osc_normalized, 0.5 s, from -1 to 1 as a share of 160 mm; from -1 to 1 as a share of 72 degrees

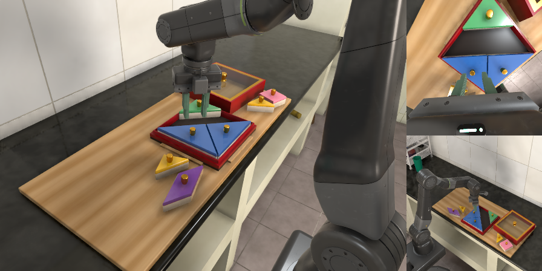R 497 -139 119, 0 -1 -100, -65 -76 0, 36. Base. Camera 131 382 521, 43 -67 -60, -81 -58 6

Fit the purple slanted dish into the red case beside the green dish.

[-0.368, 0.619, -0.062, 0.000, 0.000, 0.000, 0.35, 0.000, 0.000, 0.000]
